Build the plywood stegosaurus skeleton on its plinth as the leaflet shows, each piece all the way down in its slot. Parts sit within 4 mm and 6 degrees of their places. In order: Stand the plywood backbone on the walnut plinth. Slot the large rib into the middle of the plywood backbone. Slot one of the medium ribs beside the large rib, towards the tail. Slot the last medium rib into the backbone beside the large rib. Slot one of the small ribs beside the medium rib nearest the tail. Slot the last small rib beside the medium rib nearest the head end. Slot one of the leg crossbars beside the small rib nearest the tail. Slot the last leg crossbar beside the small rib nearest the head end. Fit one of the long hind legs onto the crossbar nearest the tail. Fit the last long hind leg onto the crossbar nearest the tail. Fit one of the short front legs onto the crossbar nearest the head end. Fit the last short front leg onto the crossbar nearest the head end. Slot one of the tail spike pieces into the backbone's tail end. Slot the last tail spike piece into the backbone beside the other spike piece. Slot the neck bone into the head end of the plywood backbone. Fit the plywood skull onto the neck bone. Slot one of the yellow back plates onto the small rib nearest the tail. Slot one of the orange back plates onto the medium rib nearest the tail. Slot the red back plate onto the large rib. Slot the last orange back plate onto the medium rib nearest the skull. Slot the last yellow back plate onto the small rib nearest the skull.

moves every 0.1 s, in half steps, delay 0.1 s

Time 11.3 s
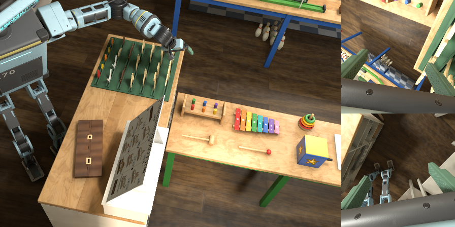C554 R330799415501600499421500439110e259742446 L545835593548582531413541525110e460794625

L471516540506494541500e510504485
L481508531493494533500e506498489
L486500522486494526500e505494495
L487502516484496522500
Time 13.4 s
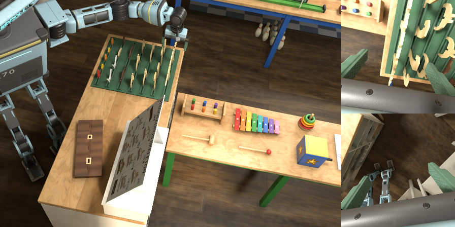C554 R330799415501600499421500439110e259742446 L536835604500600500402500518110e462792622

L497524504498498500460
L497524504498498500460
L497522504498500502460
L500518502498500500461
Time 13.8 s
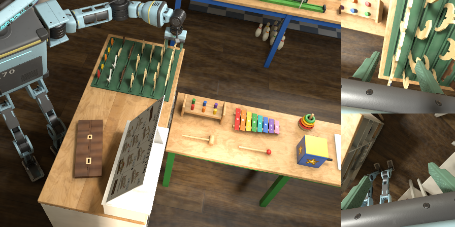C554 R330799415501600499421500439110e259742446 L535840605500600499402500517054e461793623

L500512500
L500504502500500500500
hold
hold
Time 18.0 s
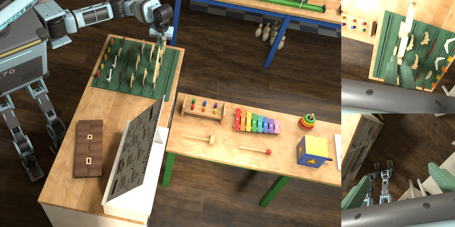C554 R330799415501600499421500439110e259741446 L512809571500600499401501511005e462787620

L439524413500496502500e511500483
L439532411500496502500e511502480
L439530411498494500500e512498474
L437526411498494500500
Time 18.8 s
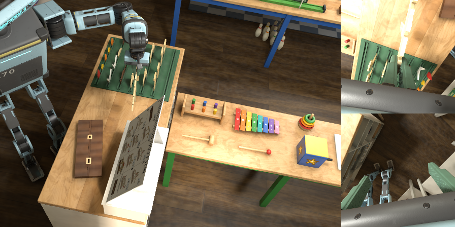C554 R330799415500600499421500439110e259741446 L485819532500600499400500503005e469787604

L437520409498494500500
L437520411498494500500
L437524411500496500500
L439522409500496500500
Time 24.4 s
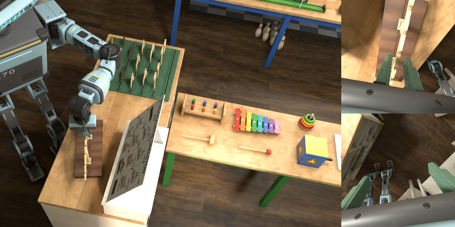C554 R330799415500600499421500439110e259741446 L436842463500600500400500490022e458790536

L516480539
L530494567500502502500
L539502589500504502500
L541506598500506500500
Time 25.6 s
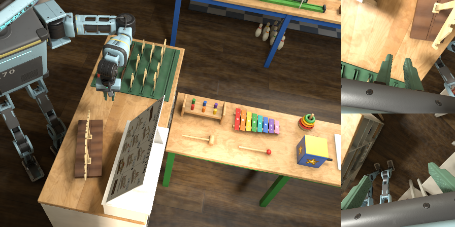C554 R330799415501600499421500439110e259741446 L460843521499600499400499499022e471792597

L541508598502504500500
L543508600502504500500
L543506600500504500500
L541506600500504500500
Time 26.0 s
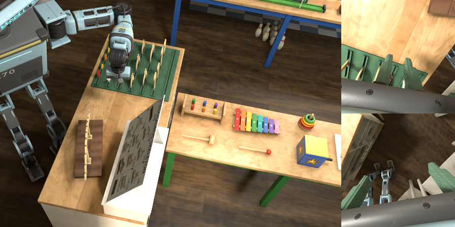C554 R330799415501600499421500439110e259741446 L469844543500600499400500502022e463793619

L541508600502504500500
L541508598502504500500
L543508598500504500500e448500571
L543506600500504500500
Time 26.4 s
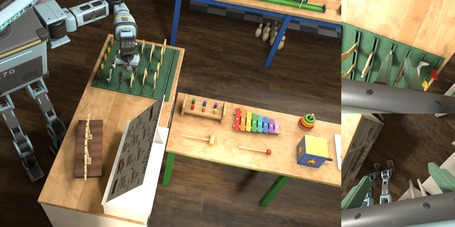C554 R330799415501600499421500439110e259741446 L478846565499600500400499506022e452792637

L541506600500506500500
L541508600
L543508598502504498500e453502541
L543508600502504498500e458504534
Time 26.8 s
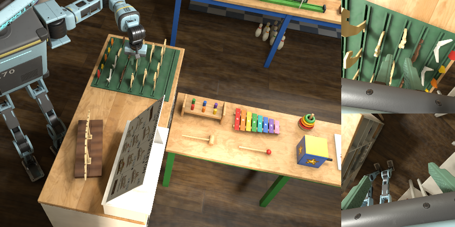C554 R330799415501600499421500439110e259741446 L488848587500600500400500509022e441792647

L543508600500504500500e466500525
L543506600500504500500e470498522
L541508600502506500500e475500516
L543506598e482498511
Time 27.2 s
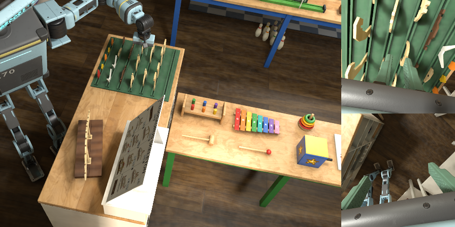C554 R330799415501600499421500439110e259741446 L497849609500600499401500513022e434791652

L541510598502504500500e489502506
L540506591500504498500e495502503
L534510582500504500500
L527512561500504500500
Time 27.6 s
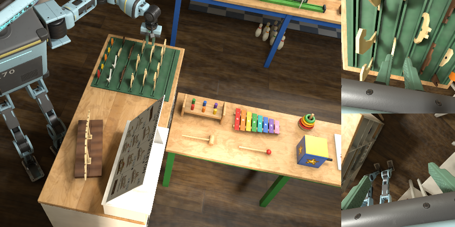C554 R330799415501600499421500439110e259741446 L505851629499600499401499516022e433792653

L518516539
L509522520
L501524506
L500516500
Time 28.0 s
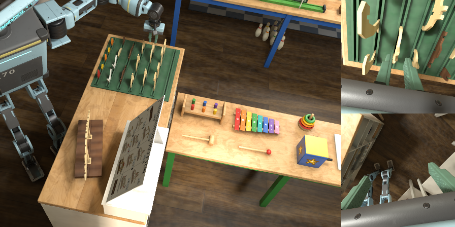C554 R330799415501600499421500439110e259741446 L508856635500600499401500517022e434792652

hold
hold
hold
L502510502500500498500
L503520505499500496500
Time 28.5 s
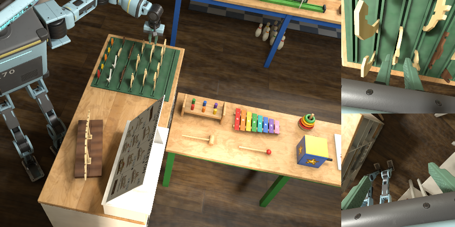C554 R330799415501600499421500439110e259741446 L508857634500600500401500517022e434792652

L504526503
L502528500
L500526500
L500520500
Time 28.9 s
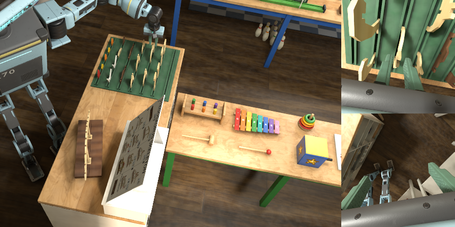C554 R330799415501600499421500439110e259741446 L508863635502600499401502517022e434793652

L500510500
hold
hold
L500500500500500500478
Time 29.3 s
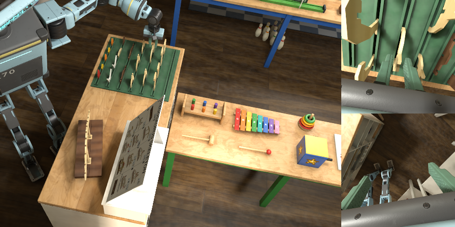C554 R330799415501600499421500439110e259741446 L508864635502600499401502517022e434793652

hold
hold
hold
hold
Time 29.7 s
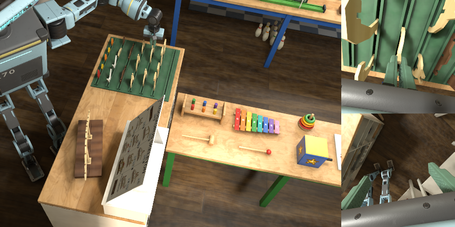C554 R330799415501600499421500439110e259741446 L508864635502600499401502517005e434793652

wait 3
L500484500
L500466498e491500505
L497458495500498500500e493502505
L489456490500496502500
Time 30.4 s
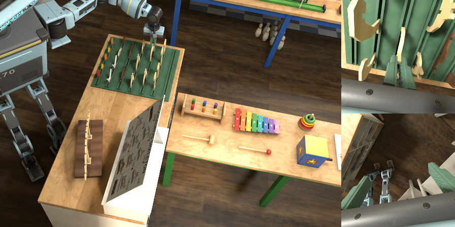C554 R330799415500600499421500439110e259741446 L508858635502600499401502516005e433793653

L470454471500488500500
L449452451500482500500
L437454437500476500500
L432460429500472502500e473498514
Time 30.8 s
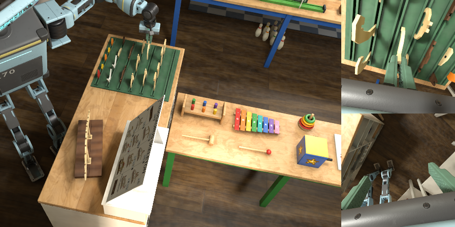C554 R330799415500600499421500439110e259741446 L498848625502600500400502504005e427791656

L431466424500472502500e476502512
L432470420498472502500e487498506
L430476418498470502500e496498501
L432480416500470502500e509498495
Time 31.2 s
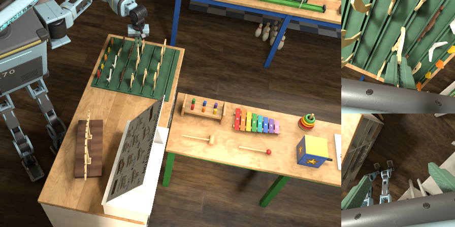C554 R330799415500600499421500439110e259741446 L483841608502600500402502482005e424790658

L435484413500470500500e517498493
L437488411500470502500e531498485
L439490409498470502500e540500478
L442492408498468502500e552498468
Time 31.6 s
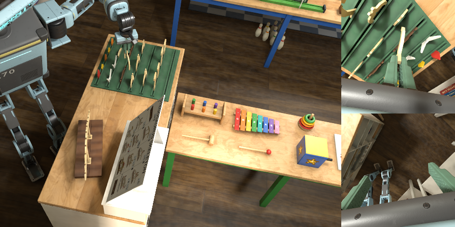C554 R330799415500600499421500439110e259741446 L470838589502600500408502460005e430790655

L444490406498468500500e561500461
L446492406500470500500e573504447
L450492405500470502500
L453492401498468502500
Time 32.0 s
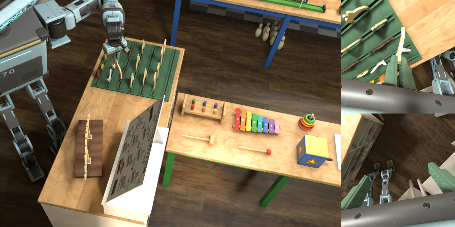C554 R330799415500600499421500439110e259741446 L458836569501600501420502440005e445790643

L455492402498468500500
L457492402500468500500
L461490401500468502500
L466490397498468502500
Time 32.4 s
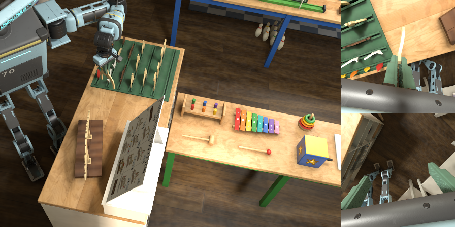C554 R330799415500600499421500439110e259741446 L448834547501600501437501422005e462791621

L468492398498468500500
L470492396498468500500e538496376
L474492397498468500500
L476492397500470500500
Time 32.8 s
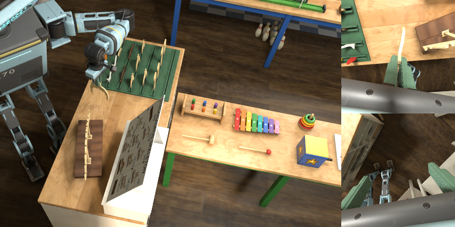C554 R330799415500600499421500439110e259741446 L442832524500600500457500409005e471791593

L478492395500470500500
L480492394498470498500
L484492394498470498500
L487492393498470500500
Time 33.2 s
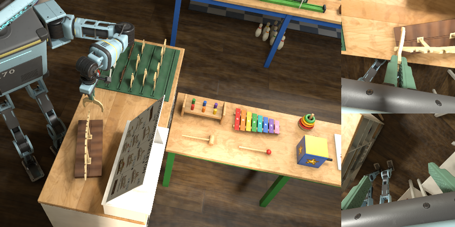C554 R330799415500600499421500439110e259741446 L437831501500600501479501402005e471790568

L491492393498470500500e477486405
L494492394498472500500
L497492402496474499500
L497494415496476497500
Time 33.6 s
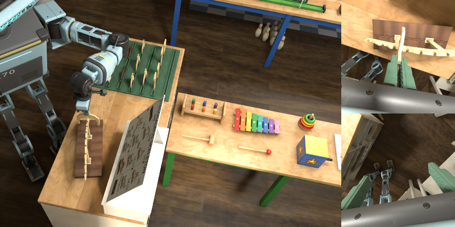C554 R330799414500600499421500439110e259741446 L435829478499600501501501400005e464788547

L500502435498482498500
L503510456498488500500
L503520480
L501524496
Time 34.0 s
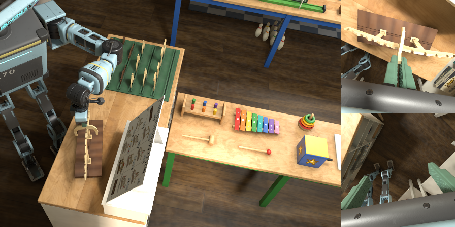C554 R330799414500600499421500439110e259741446 L435831467500600500511500401005e460789539

L502516500
hold
hold
hold
L500504502
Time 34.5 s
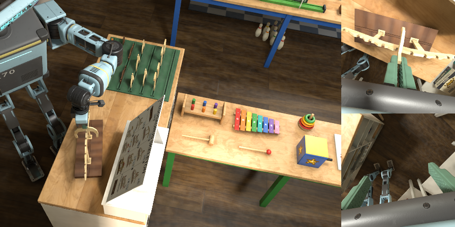C554 R330799415501600499421500439110e259741446 L435833467500600499511500401005e460790539

L501510504
L501516504
L500518502
L498522500
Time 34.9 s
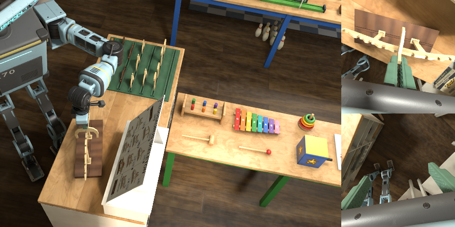C554 R330799415501600499421500439110e259741446 L436835468500600500511500401005e461792540

L500526500
L500530500e500508502
L500528500
L500516500
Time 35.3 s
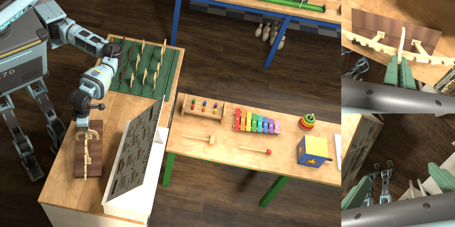C554 R330799415501600499421500439110e259741446 L436841468500600499511499401005e461794540

hold
hold
L500504500502500500517
hold
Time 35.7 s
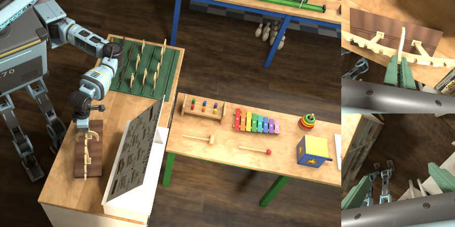C554 R330799415500600499421500439110e259741446 L436842468500600500511500401011e461794540

hold
hold
L500496502
L500482500
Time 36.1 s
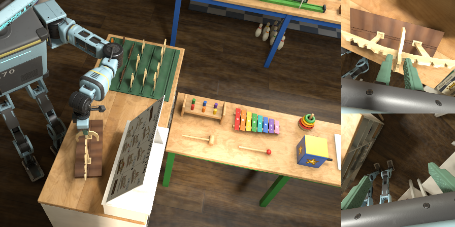C554 R330799415501600499421500439110e259741446 L436843468500600500511500401022e461794540

L500466500
L500460500
L503460505500498500500
L511472520500494500500
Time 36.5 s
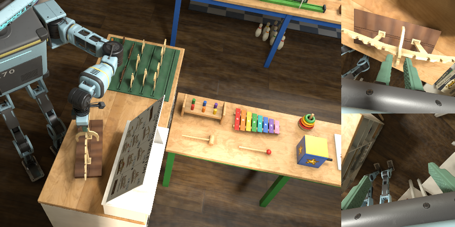C554 R330799415501600499421500439110e259741446 L436835468500600500511500401022e461791540

L522488540500488500500
L538504567500478500500
L547512584500472500500e537504587
L550514591500472500500e535504599
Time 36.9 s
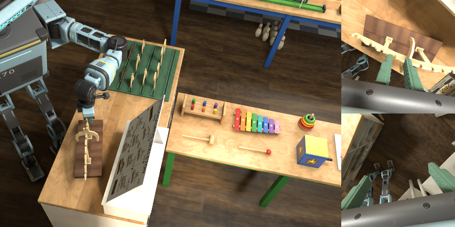C554 R330799415501600499421500439110e259741446 L443834482500600500526500403022e467791554

L550514591500472500500e527506597
L550518593500470500500e521508600
L550518593502470500500
L550518591502472500500
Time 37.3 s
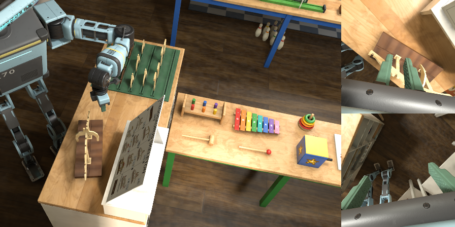C554 R330799415501600499421500439110e259742446 L454838502500600500546500411022e472792576

L550516591500472500500
L550518591500470500500
L548518591502470500500
L548518591502472500500
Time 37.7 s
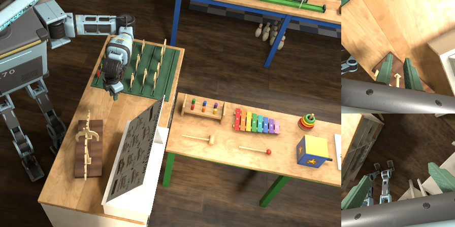C554 R330799415501600499421500439110e259741446 L465842522500600500565500424022e470794598

L550518591500472500500
L550516591500470500500
L550518593500470500500
L550518593500472500500
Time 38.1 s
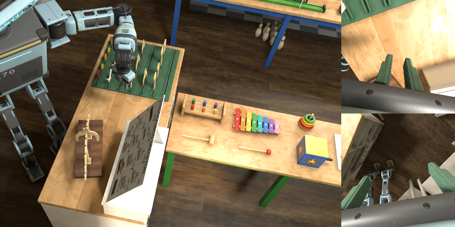C554 R330799415501600499421500439110e259741446 L476846542500600500580500440022e464794618

L550518591500472500500
L550516591502470500500
L550518591502470500500
L550518591500472500500
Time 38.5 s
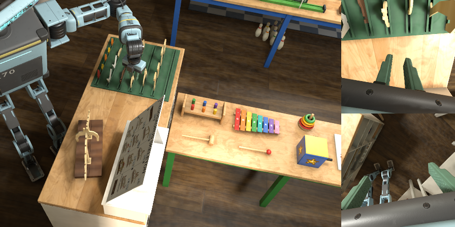C554 R330799415501600499421500439110e259741446 L487850563500600500591500460022e455791632

L549518589500472500500e467496543
L546518582500474498500e470498534
L541518573500476498500e478500525
L530522555502482500500
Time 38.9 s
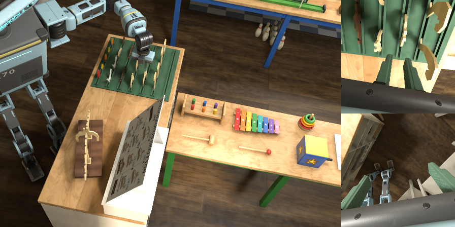C554 R330799415501600499421500439110e259741446 L497854581500600500598500479022e449791640

L519522533500490500500
L508526515
L501524504
L500516500
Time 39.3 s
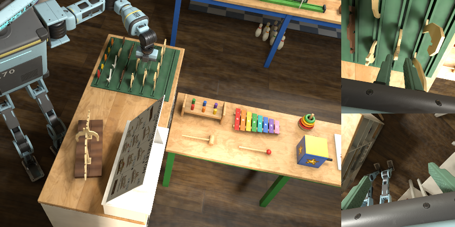C554 R330799415500600499421500439110e259741446 L500859586500600499599500483022e448791641

hold
hold
hold
L498508502
L496518501
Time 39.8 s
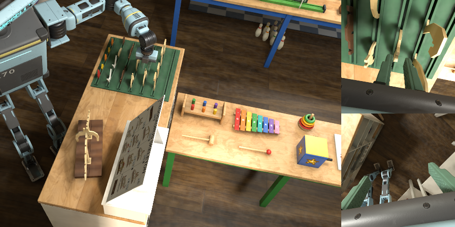C554 R330799415501600499421500439110e259741446 L500860586500600500599500483022e448791641

L498526502
L500528500
L500526500
L500520500
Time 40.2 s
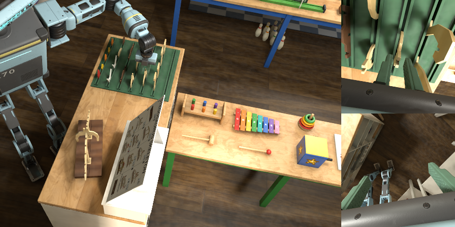C554 R330799415500600499421500439110e259741446 L500866586500600500599500483022e449791640

L500510500
hold
hold
L500500500500500500478
hold
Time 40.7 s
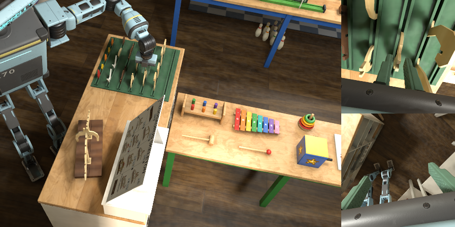C554 R330799415501600499421500439110e259741446 L500868586500600500599500483022e449791640

hold
hold
hold
hold
L500482500
